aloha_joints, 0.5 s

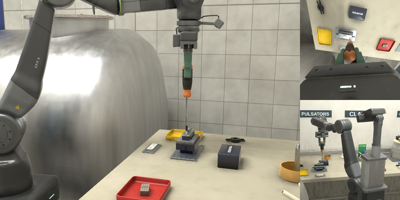R joints -23 30 54 0 96 -164, 581 148 257, -1 0 -100, 11 -99 0, 31. Torso joints 318. Camera 661 -903 367, -18 97 -18, 98 18 0
[-0.397, 0.531, 0.937, 0.000, 1.679, -2.857, 0.28, 0.318]

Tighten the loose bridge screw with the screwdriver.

[-0.395, 0.533, 0.959, 0.004, 1.654, -2.230, 0.14, 0.318]
